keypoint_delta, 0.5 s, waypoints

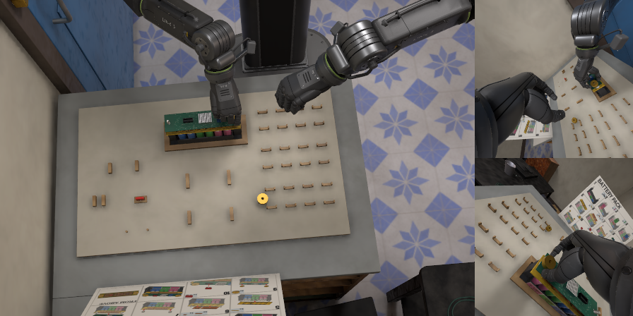R -78 1247 531, 0 100 0, 20 0 -98, 18, tips 14 18 105, 14 59 106, 6 38 58, -8 35 52, -18 33 47. L 49 1081 483, -12 98 -13, 96 15 23, 13, tips 12 -21 105, 13 -57 105, 6 -37 62, -8 -34 55, -18 -32 50. Base. Camera 1364, -5 95 32, 100 6 0

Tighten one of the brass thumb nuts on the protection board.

R500500500503500482496500517t491515499i509484498m500500499r500500500l500500500 L500500500495499499504501501t500500500i500500500m500500500r500500499l500500500 B500500500
